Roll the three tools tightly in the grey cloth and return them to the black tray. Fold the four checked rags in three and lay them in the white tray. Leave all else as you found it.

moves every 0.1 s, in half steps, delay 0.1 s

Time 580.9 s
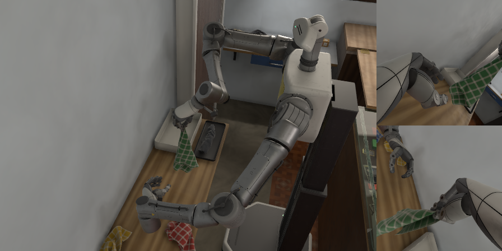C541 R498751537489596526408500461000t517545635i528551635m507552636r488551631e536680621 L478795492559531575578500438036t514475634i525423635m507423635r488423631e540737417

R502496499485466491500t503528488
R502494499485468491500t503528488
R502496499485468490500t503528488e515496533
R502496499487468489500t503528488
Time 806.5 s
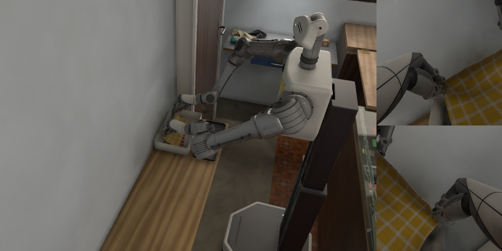C541 R488816649444582516417444501000t517543635i523554636m508552636r488552632e586724672 L476817600447582522578558477000t517456635i529448635m508448636r489449632e523748504

Rt503528488 Lt503473488
Rt503528488 Lt503473488
Rt503528488 Lt503473488
Rt503528488 Lt503473488
Rt503528488 Lt503473488
R501500498501500502500t503528488 L501502498t503473488
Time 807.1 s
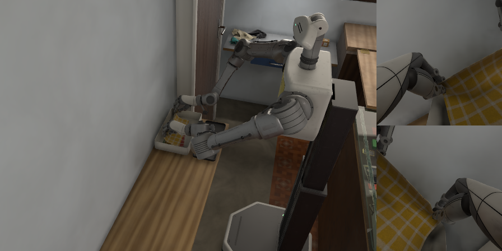C541 R488817649444581517418443501000t517543635i523554636m508552636r488552632e586726672 L476817600446581523578559477000t517456635i529448635m508448636r489449632e524749505

R503506497501502504500t503528488 L503508497501500502500t503473488
R505510497499502504500t503528488 L505512497501500504500t503473488
R507514496500502506500t503528488e494518487 L505514497502500506500t503473488
R509516496500502506500t503528488 L507514496502500506500t503473488
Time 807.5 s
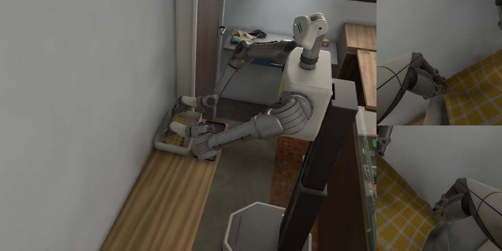C541 R489819649441579517420440502000t517543635i523554636m508552636r488552632e586729670 L476820600444579524576561478000t517456635i529448635m508448636r489449632e526751506

R509516494499504504500t503528488 L507516494502500506500t503473488
R511514495499504504500t503528488 L509514494t503473488
R513512494499504504500t503528488 L511512495501500504500t503473488
R515512494499504504500t503528488 L511510495501500504500t503473488
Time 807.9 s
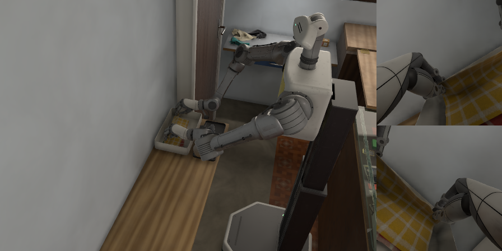C541 R490822648439577518422438504000t517543635i523554636m508552636r488552632e587732669 L478823599441577524574563478000t517456635i529448635m508448636r489449632e529753507

R515512494497506505500t503528488 L514510496t503473488
R517510493497506505500t503528488 L515510494501500502500t503473488
R519508493497504505500t503528488 L517510493501500504500t503473488
R519506493497504505500t503528488 L519508495t503473488
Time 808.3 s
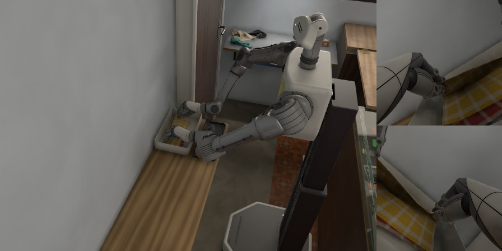C541 R493825648437576519424435508000t517543635i523554636m508552636r488552632e589736667 L480826598440576525573565478000t517456635i529448635m508448636r489449632e531755507

R521508494497504503500t503528488 L521506494501500502500t503473488
R523508494499504502500t503528488 L521506492501500502500t503473488
R525506493499504502500t503528488 L523506492t503473488e507504502
R523504492499504502500t503528488 L521502492501500502500t503473488e505502503
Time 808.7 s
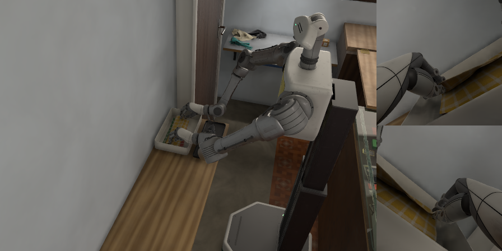C541 R498827647436575519426434512000t517543635i523554636m508552636r488552632e592739667 L485828598439575525572566479000t517456635i529448635m508448635r489449632e533758507

R515502494499504502500t503528488 L515500494t503473488e505504503
R509502496t503528488 L511502495t503473488e504504501
R505498497t503528488 Lt503473488
Rt503528488 Lt503473488
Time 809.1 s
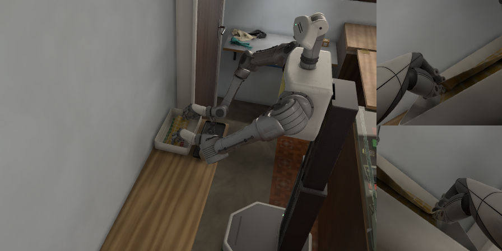C541 R501828646436574519427433514000t517543635i523554636m508552636r488552632e594741667 L487829597438574525572567479000t517456635i529448635m508448635r489449632e534758507

Rt503528488 Lt503473488
R501498498t503528488 Lt503473488
Rt503528488 Lt503473488
R501498498496502493500t503524490i498487494m498494496r500502500e490488503 L501496498498500492500t502478490i493511495m498505497r500497500
R501496498492502477500t500506496i501501499m499507499r500512501 L501496498494500477500t500495496i495497499m499494499r500488501
R501494498489504468500t498488499i502516500m499516500r500517500 L501494498491500467500t498513499i497484500m500482501r500483500
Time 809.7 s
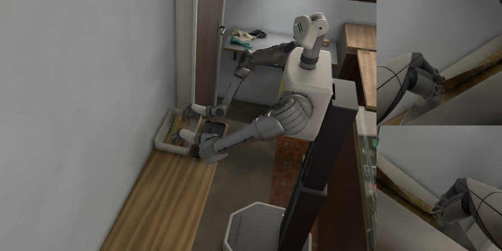C541 R501828646439577518424437516000t517544635i524555636m507553636r488553632e593740667 L488829597442578524575563478000t518456634i528447635m507447635r488447631e533758506

R501490498487504466500t497482499i501519500m500518500r500518500 L501490498491500465500t497519500i498479500m500483500r500480501
R501486498487504466500t497481501i500518500m500516500r500512499e484452519 L503488497491500465500t497519501i499482500m499483500r500488499e467470486
R503486497488504464500t499491501i500508500r500508500e477448514 L501488498491500465500t498509501i499491500m499492500r500493499e467468492
R503486497488504464500t500498500i500502500m500504500e472448512 L501488498490500463500t500502500i499498500e472470495
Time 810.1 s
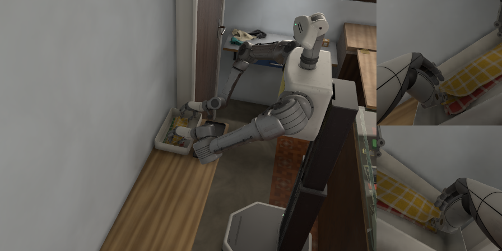C541 R502827645462592511411460524032t515526634i525575636m507573635r488573631e591730672 L489828596464592517588539474032t515474634i525425635m507426635r488426632e527753502

R503486495489504466500e469448506 L501486498490500463500e474470496
R501484496491504467500e463448501 L503486497491500467500i500501500e476470502
R503486497492502471500e462450498 L503486497490500472500
R504490499495500481500e470462496 L503490497493500481500
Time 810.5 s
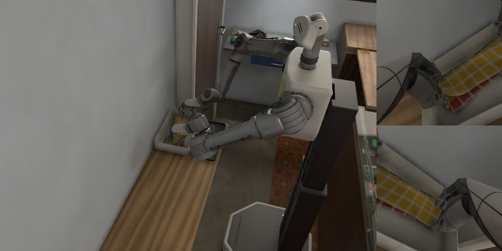C541 R503826645486599504405486528033t515526634i525576636m507576635r488576632e585719674 L490826596489599510595513472033t515474634i525425635m507424636r488424631e521746501

R504494499497500490500e484484496 L503494497498500492500
R503492497e496496499 L505492497
R503484497502500499500e498494501 L503484497
R501472498e497482503 L501474498
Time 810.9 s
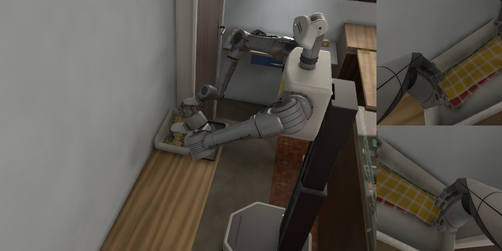C541 R504824645493600502404493529033t515526634i525576636m507576635r488576632e582714674 L491824596495600509596507472033t515474634i525425635m507424636r488424631e519743501

R501462498e495472505 L501462498
R501450496e498462509 L501450498
R501442498e501458510 L501442498
R502454499e498464507 L501454498
